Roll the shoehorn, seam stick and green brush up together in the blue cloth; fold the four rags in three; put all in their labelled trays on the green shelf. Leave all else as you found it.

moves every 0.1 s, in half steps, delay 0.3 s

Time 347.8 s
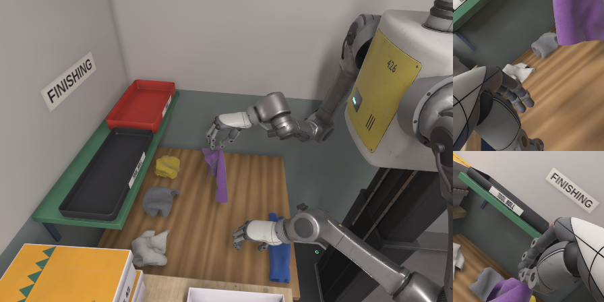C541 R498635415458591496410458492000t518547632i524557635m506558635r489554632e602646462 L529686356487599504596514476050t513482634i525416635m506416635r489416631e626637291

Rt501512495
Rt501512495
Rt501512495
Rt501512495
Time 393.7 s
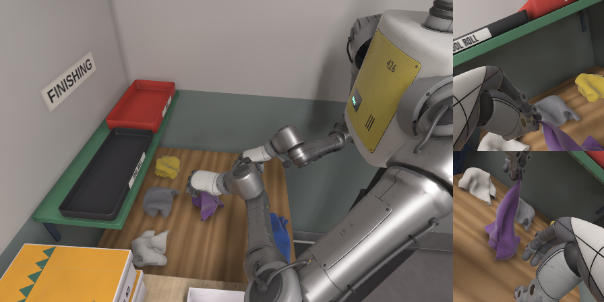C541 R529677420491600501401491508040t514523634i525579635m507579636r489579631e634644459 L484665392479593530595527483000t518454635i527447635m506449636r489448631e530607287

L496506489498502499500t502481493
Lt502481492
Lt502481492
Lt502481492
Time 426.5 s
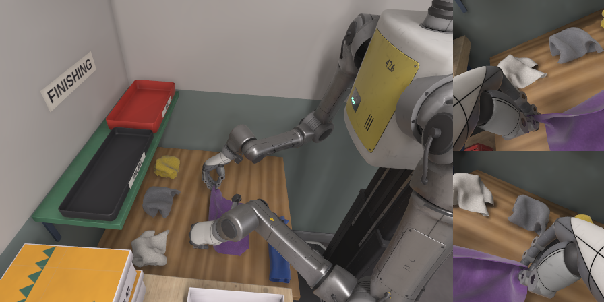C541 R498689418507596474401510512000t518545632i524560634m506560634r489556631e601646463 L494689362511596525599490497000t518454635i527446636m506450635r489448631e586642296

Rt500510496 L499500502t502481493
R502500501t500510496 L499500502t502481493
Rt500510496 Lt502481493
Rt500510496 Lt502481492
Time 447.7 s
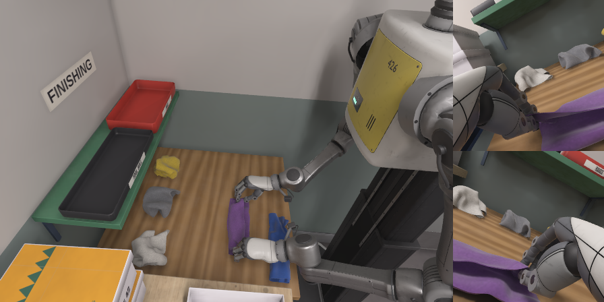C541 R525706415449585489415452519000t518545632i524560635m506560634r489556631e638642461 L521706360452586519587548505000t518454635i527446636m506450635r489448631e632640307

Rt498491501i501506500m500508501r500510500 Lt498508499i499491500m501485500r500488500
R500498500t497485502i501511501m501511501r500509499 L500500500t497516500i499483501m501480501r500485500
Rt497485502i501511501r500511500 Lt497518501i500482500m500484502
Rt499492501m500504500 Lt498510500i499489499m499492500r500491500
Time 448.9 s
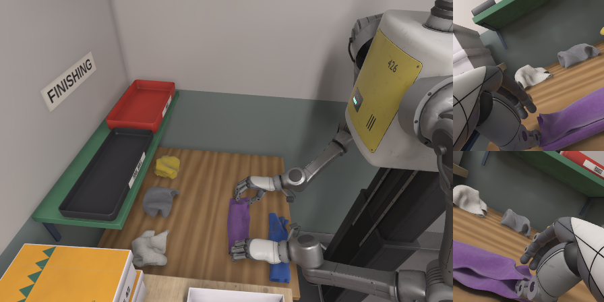C541 R527707415449585489415452519026t515530634i525571635m506571635r489572631e639642462 L523707359452585519587548505026t515470634i525428635m506428635r489428632e633640306

R509492512501500498500t500498500i500503500m500503500r500502500 L506492489498500499500t499503500i500497500m500497500r500497500
R501488506503498492500t499495500i500505500m500505500r500505500 L501488496495502493500t499505500i500495500m500495500r500495500
R496480502504496488500 L496480499493502489500e537498560
R492470501504496488500 L492470501493502489500e540498582
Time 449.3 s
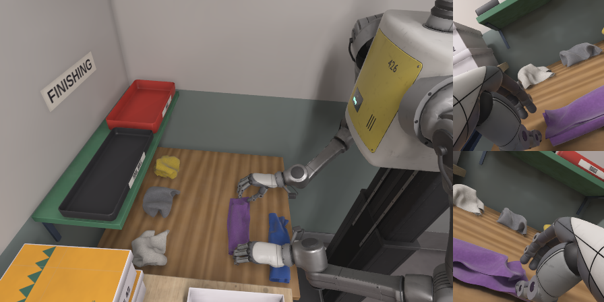C541 R530706419449585489415452519026t515530634i525571635m506571635r489572631e642641465 L525706356452586519587548505026t515470634i525428635m506428635r489427632e635638303

R490464500506496489500 L489462501493502489500e528498568
R483456499507498488500 L485454503492504491500e494504498
R480450497507498488500 L481450505491504488500
R477442494507496485500 L478446505491504485500
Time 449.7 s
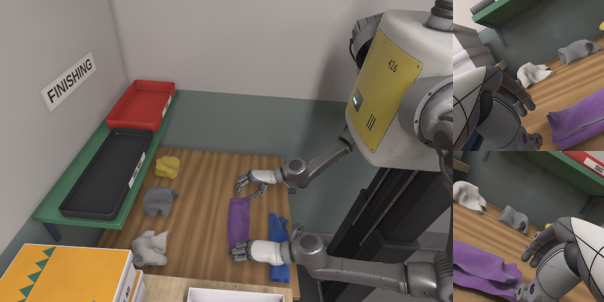C541 R530703420456589490411458516035t514525634i525576635m506576635r489577631e646640460 L524702355458589517590543502035t514475634i525424635m506424635r489423632e641638313

R475442496507496485500 L478446508491504485500
R482460496506496489500 L485462509493504489500
hold
L502496501
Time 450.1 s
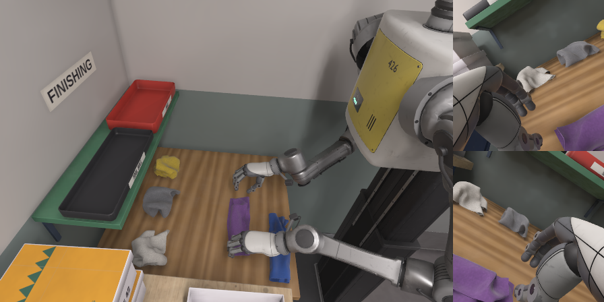C541 R527694420463592492408464513036t514525634i525576635m506576635r489577631e645641458 L522694356464592514593536498036t514475634i525423635m506423635r489423632e636639306

hold
hold
hold
hold
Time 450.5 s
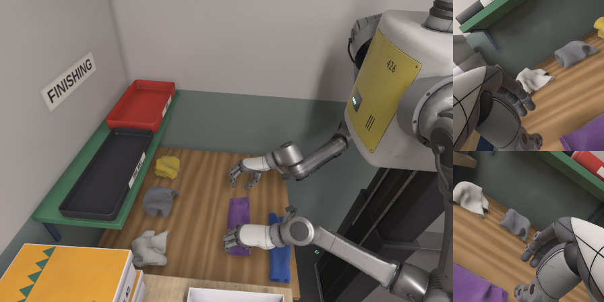C541 R524688420469595494405469510036t514525634i525576635m506576635r489577631e640642461 L519688357470595511595530495036t514475634i525423635m506423635r489422632e630640301

L498500499
hold
hold
L502498501
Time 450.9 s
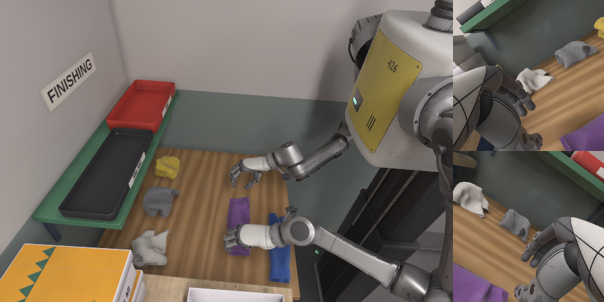C541 R524688420469595495405469510036t514525634i525576635m506576635r489577631e640642461 L519688357470595511595531495036t514475634i525423635m506423635r489422632e630640301

hold
R507502498499500494500t500497500i500503500m500503500r500503500 L495494506498500499500
R517512491501500486500t499494500i500507500m500507500r500506500 L482484519497502498500
R525518484502500478500t499494500r500506500e488502503 L471476530494506498500
R528522481501500476500 L464476533494506495500
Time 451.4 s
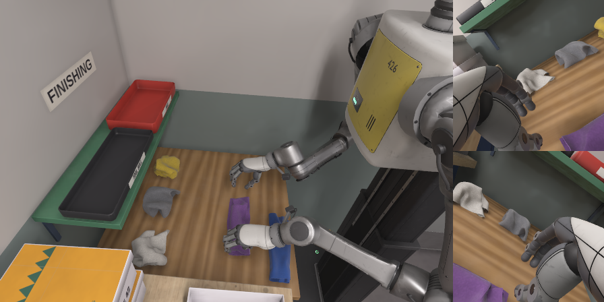C541 R524688420469595495405470510036t514525634i525576635m506576635r489578631e640642461 L519688357470595511595531495036t514475634i525423635m506423635r489423632e630640301

R525522484503498474500 L462480531494506495500
R522522485503498474500 L462482531494506495500
R520522488503498474500 L461484530495508496500e434512506
R516522490503498474500 L458488528495508496500e432510505
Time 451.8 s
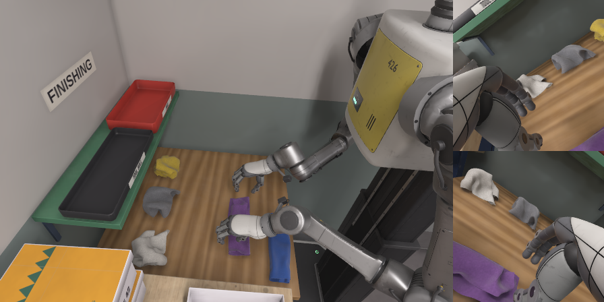C541 R530692416484599495402484510049t513518634i525583635m506583635r489584631e638642461 L513684363473596508596528491036t514475634i525423635m506423635r489422632e621642302

R511522493503498474500 L457490525492506497500e434508509
R505522494503500474500e457510497 L455492525492506497500
R502524497503500480500e458508505 L455492525495506496500
R503526500501500488500e475504506 L454496522495506496500
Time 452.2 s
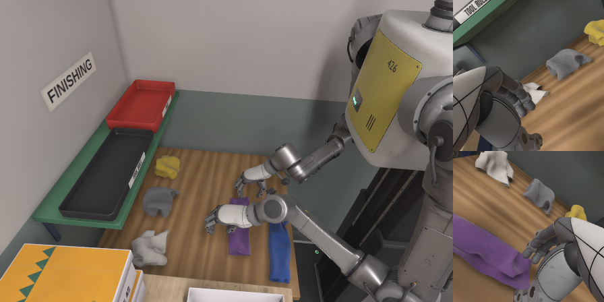C541 R534697414502600497400502508049t513518634i525583635m506583635r489584631e634644459 L504681369476597505596525484036t514475634i525423635m506423635r489422632e608645304

R504528501e490500503 L451498520495508496500
R503530500 L448502518495510496500
R503528500 L442506518497512498500
R500522500 L435512518498514496500
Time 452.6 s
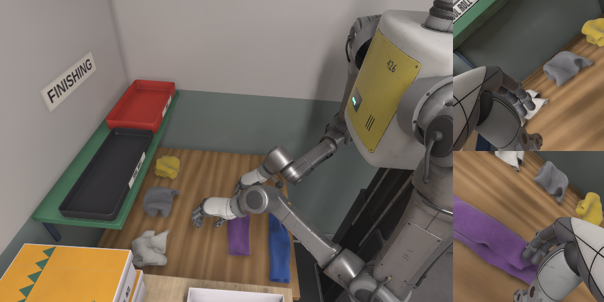C541 R535702414514599499401514508049t513518634i525583635m506583635r489584631e627646460 L495681373479598502596521480036t514475634i525423635m506423635r489422632e594646307

R502512504 L431518517498514496500
R503504510 L429522515498514499500
R506500515 L432524515498512499500
R506498518 L438526514500512497500
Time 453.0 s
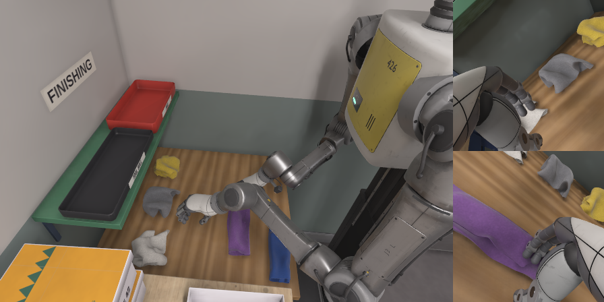C541 R535708414514599499401514508049t513518634i525583635m506583635r489584631e626645459 L481683377482598501594517470036t514475634i525423635m506423635r489422632e579644309

R504494514500500503500 L444528512498514496500
R499486507501500508500 L453528508497514498500
R496474502501500511500 L461526505498512499500
R492460501503500512500 L470524502500508500500
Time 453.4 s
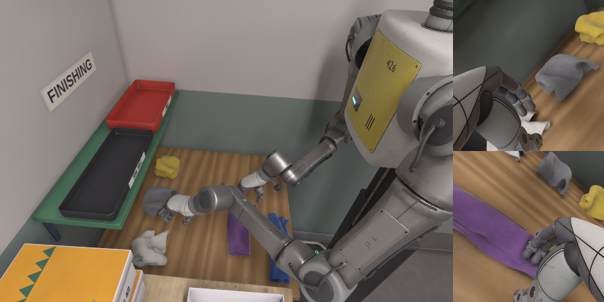C541 R535709416514599499401514508049t513518634i525583635m506583635r489584631e628645461 L468688380484599501591515462036t514475634i525423635m506423635r489422632e565640312

R489450501502500514500 L476524501502506501500
R487446500500500513500e501500508 L482526501500504500500
R487446500500500513500t501504500i500497500m500497500r500497500 L484524500500504500500
R486446502503500512500t501506500i500495500m500495500r500495500 L490526500500504500500
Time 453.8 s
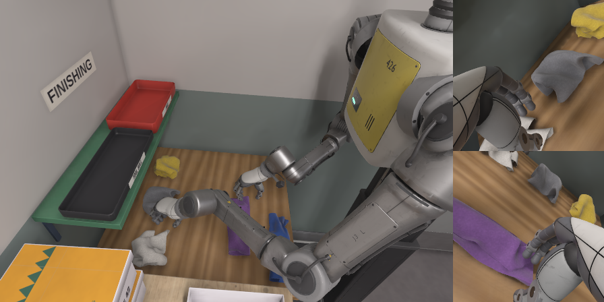C541 R534704417507600500401507508049t513518634i525583635m506583635r489584631e630644462 L459694381486599501588512454036t514475634i525423635m506423635r489422632e555636314

R489446501503500512500i500495500r500495500 L494522501499504502500e488494506
R489446501500500513500t500501500i500499500m501500500r500496500 Le492494501
R487444500500500513500t500506499i499497500m500499500 L501500498
R487442500502500514500t500501500i500498500m500498500
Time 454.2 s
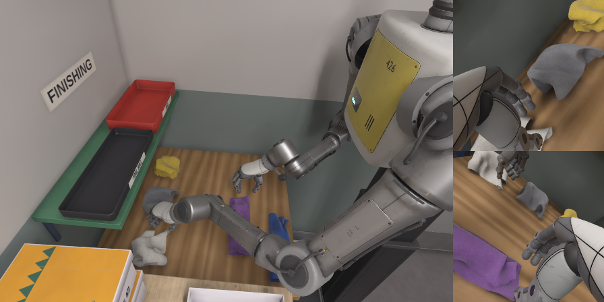C541 R530691418497600501400497508041t514523634i525579635m506580635r489580631e631644463 L455701382487599501586512451036t514475634i525423635m506423635r489423632e552635316

R490452500501500511500t500505499i500496499
R496474499t500498500i501500500m500499500
R500492500i500501500m500499500
hold
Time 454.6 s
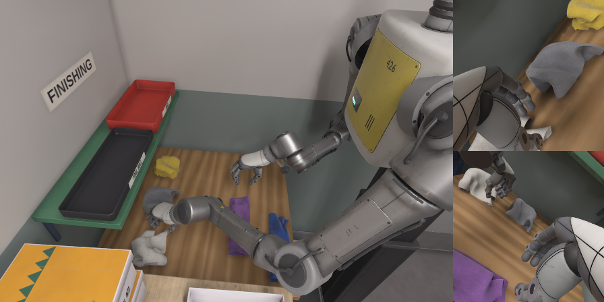C541 R527679418487599501401487508035t515526634i525576635m506578635r489577631e631644463 L455702382486599501586512451036t514475634i525423635m506423635r489422632e551634316

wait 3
L503498500
hold
L503496500
hold
R504498498 L503498500
L503500500
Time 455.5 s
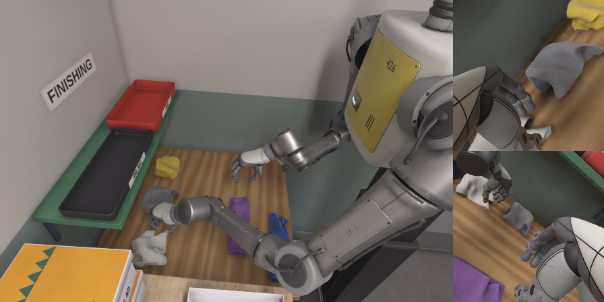C541 R526678418486599501401486508036t514525634i525577635m506576635r489577631e631644463 L455702382486599501586512451036t514475634i525423635m506423635r489422632e551635316

L500510500501500496500
L500522500500500490500
R500500500 L500526500499500489500
L498526499499500489500
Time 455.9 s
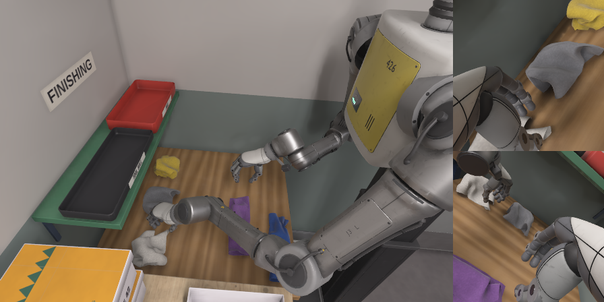C541 R526678418486599501401486508036t514525634i525577635m506576635r489577631e631644462 L455702382486599501586512451036t514475634i525423635m506423635r489422632e551635316

L500524497
L501522498
L503518500
L503512500
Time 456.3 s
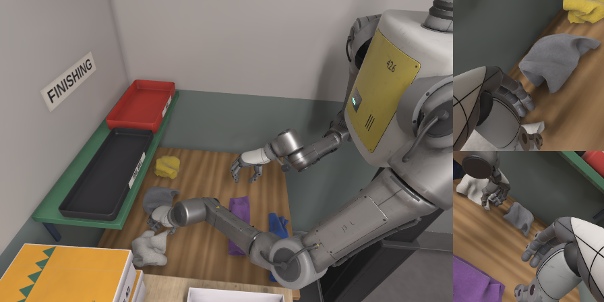C541 R526678418486599501401486508036t514525634i525577635m506576635r489577631e631644462 L455707382494600500587506451036t514475634i525423635m506423635r489422632e547633319

L503506500
hold
Lt500499500m500501500r500502500
Lt501495500i500503500m500504500r500506500
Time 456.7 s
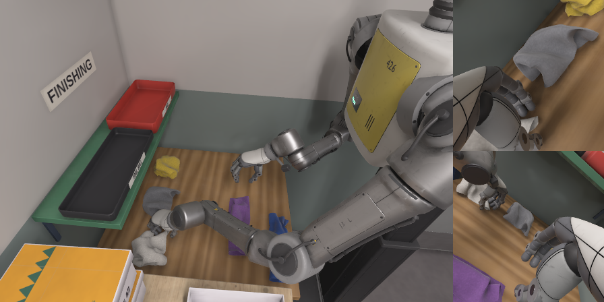C541 R526678418486599501401486508036t514525634i525577635m506576635r489577631e631644462 L455711381495600500587505451036t514475634i525423635m506423635r489422632e547633321

Lm500504500
Li500503500m500504500r500506500
Lt501496500i500503500m500504500
Li500503500m500504500
Lt501496500i500503500
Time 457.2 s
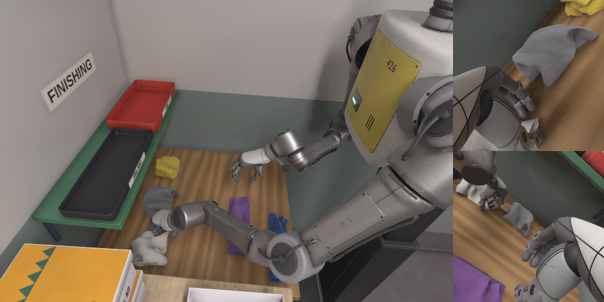C541 R526678418486599501401486508036t514525634i525577635m506576635r489577631e631644462 L455712381495600500587505451031t515473634i525426635m506427635r489427632e547633321

Lt500499500i500499500m500499500
Lt501493499i500502500m500501500r500504500
Lt501487497i499506499m500504499
Lt501483495i499509498m500505498
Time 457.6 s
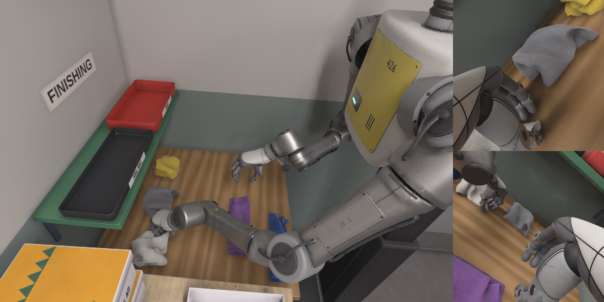C541 R526678418486599501401486508036t514525634i525577635m506576635r489577631e631644462 L455712381495600500587505451025t515471634i525429635m506431635r489431632e547633321

Lt501487496i499507498m500505499r500502500
Lt499495499r500502500
Lt498502501i500499500m500501500
Lt498505502i501498501r500502500
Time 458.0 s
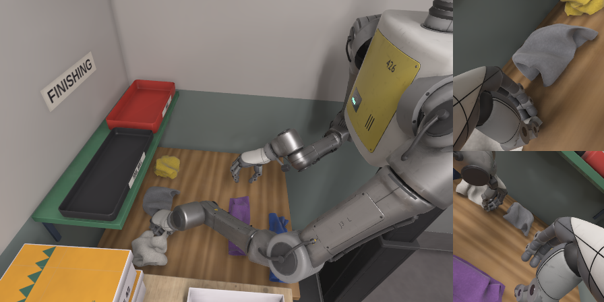C541 R526678418486599501401486508036t514525634i525577635m506576635r489577631e631644462 L455712381495600500587505451004t518456631i524436634m506435634r489435632e547633321

Lt498506502m500500501r500502500
Lt498505502i501498501m500499501
Lt499504501
Lt499503501i500499501r500501500
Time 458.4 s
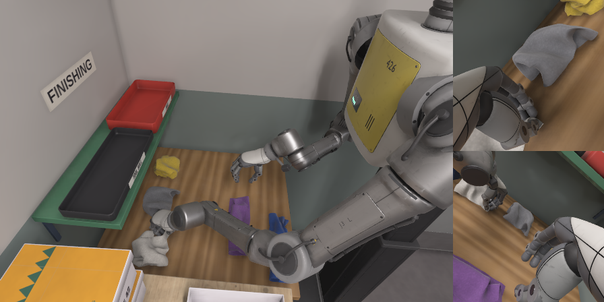C541 R526678418486599501401486508036t514525634i525577635m506576635r489577631e631644462 L455712381495600500587505451005t517457632i524436634m506437634r489437632e547633321

Lt499501500m500501500
Lt500495499i499503500m500502500
Lt501489497i499506498m500504499r500501500
Lt501487496i499508498m500504499
Lt500490497i500506498m500504499r500502500
Lt500493497
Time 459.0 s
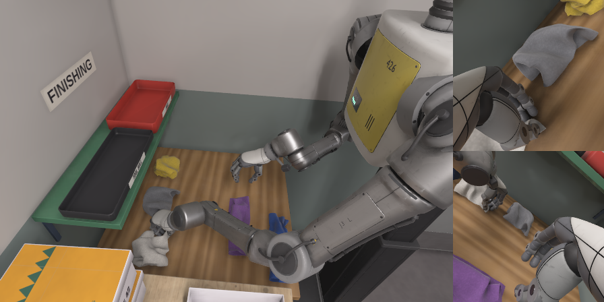C541 R526678418486599501401486508036t514525634i525577635m506576635r489577631e631644462 L455712381495600500587505451010t517461633i525434635m506436635r489439632e547633321

Lt500492497i499505498m500504499r500502500
Lt500492497
Lt500492497i499506498
Lt500491497
Lt500491497r500501500
Lt500491497
L503490500t500491497m500504499
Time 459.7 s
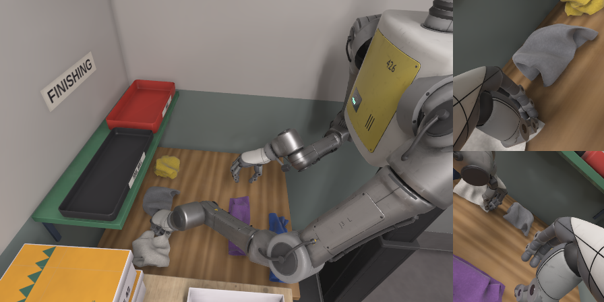C541 R526678418486599501401486508036t514525634i525577635m506576635r489577631e631644462 L455712381495600500587505451000t518454632i524439634m506440635r489442632e547633321

L506480499t500491497
L506474499t500491497i499507498
R503498500 L508472499t500491496r500501500
L513468500500498503500t500490496m499505498
L518464499501494506500t500490496i499508498
L524460501502492507500t500490496
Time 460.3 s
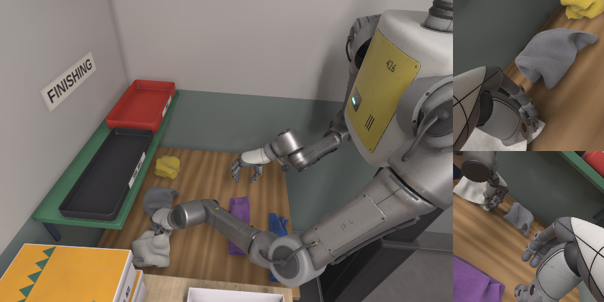C541 R526678418486599501401486508036t514525634i525577635m506576635r489577631e631644462 L456709381494600500587505451000t518454632i524439634m507440635r489443632e548633319

L528456504502492507500t500489496r500501500
L532452505501492508500t501489496
L533452506501492508500t501488496
L525468504t501488496m500505498
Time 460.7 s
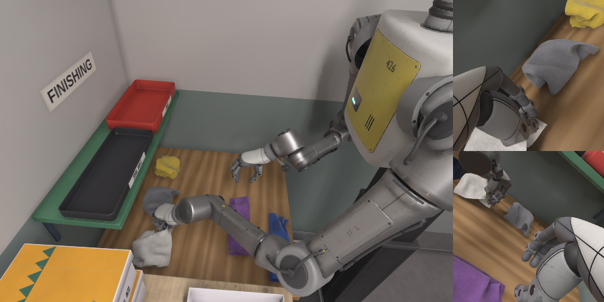C541 R526678418486599501401486508036t514525634i525577635m506576635r489577631e631644463 L458703381492600501588508453000t518454632i524440635m506441635r489443632e553635315

Lt501488496i499508497r500501500
Lt501488496
Lt501488496
Lt501488496i499509497m500506498
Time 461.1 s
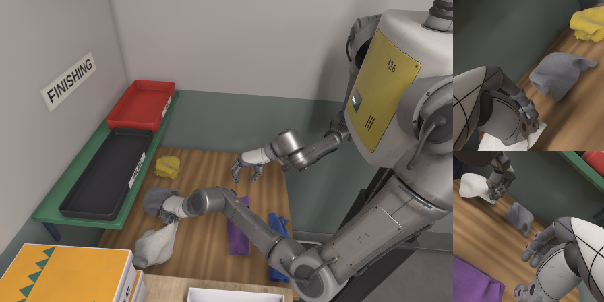C541 R527678418486599501401486508036t514525634i525577635m506576635r489577631e631644463 L465693382486599501590513458000t518454633i524440635m506441635r489444632e560639313

Lt501488495r500501500
Lt501488495
Lt501487495i499510496m500506497r500501499
Lt501487495
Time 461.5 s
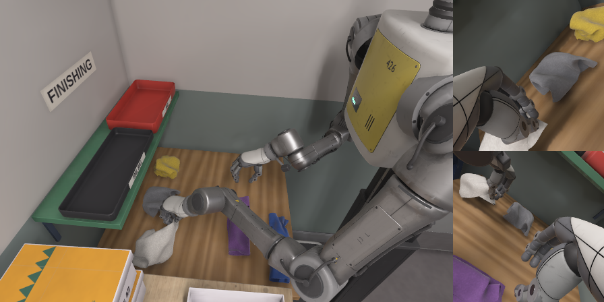C541 R526678418486599501401486508036t514525634i525577635m506576635r489577631e631644463 L464693382486599501590513458000t518454633i524439635m506441635r489445632e560639313

Lt501487495
Lt501487495
Lt501487495
L507480501500498503500t501487495
L518452504501496506500t501487495e511502489
L526430505501494508500t501487495
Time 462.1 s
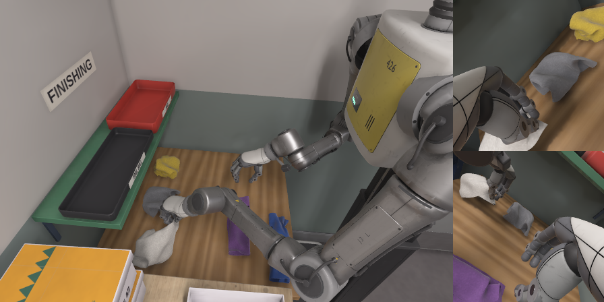C541 R526678418486599501401486508036t514525634i525577635m506576635r489577631e631644463 L465693382486599501590513458000t518454633i525440635m506442635r489446631e560639313

L528426507501494508500t501487495
L527426508502494507500t501487495
L524428511501494508500t501487495
L523430513501494508500t501487495
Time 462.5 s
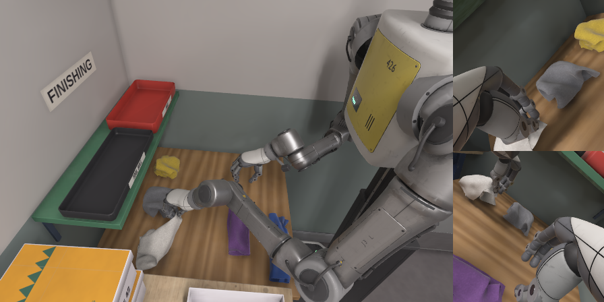C541 R526678418486599501401486508036t514525634i525577635m506576635r489577631e631644463 L467685383483599501590516461000t518454633i525440635m506442635r489446631e562639312

L523430513501494508500t501487495e504504508
L523430516502496507500t501487495e501502508
L522434517505496507500t501487495e500502513
L522434517506496505500t501487495
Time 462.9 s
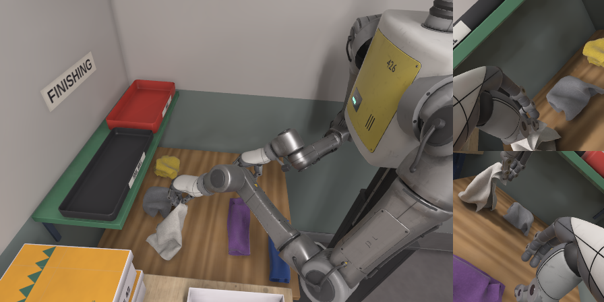C541 R526678418486599501401486508036t514525634i525577635m506576635r489577631e631644463 L472668385476597502591523466000t518454633i525440635m506442635r489446631e566641312

L521436519506496505500t501487495
L518436519506496505500t501487495
L518438522509496505500t501487495e478492505
L519442525508496506500t501487495e467488497
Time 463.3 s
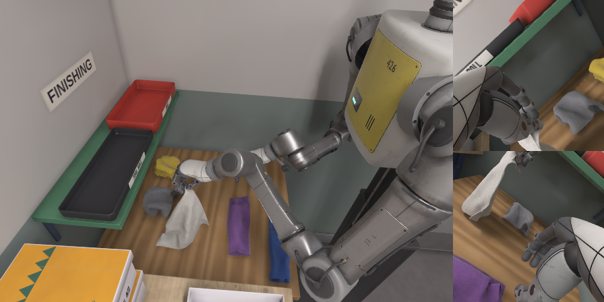C541 R526678418486599501401486508036t514525634i525577635m506576635r489577631e631644463 L477654389472596505591528469000t518454633i525440635m506442635r489446631e567641315

L517446524506496505500t501487495e469488501
L517450526508498503500t501487495e465486506
L518450532509500502500t501487495e466486511
L517450536509500502500t501487495e464486517
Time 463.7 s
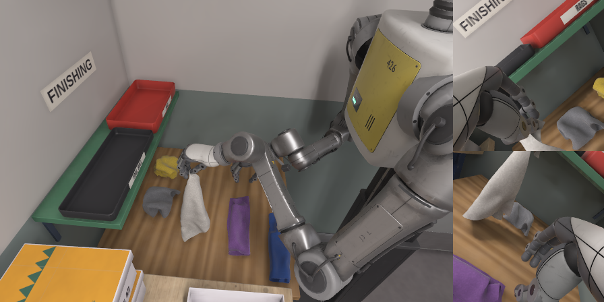C541 R526678418486599501401486508036t514525634i525577635m506576635r489577631e631644462 L480642394467594509590534474000t518454633i525440635m507442635r489446631e564641316

L518450542509500502500t501487495e458480518
L517456544509500502500t501487495e457478519
L516460541509500502500t501487495e456478517
L514468534509500502500t501487495e461480510
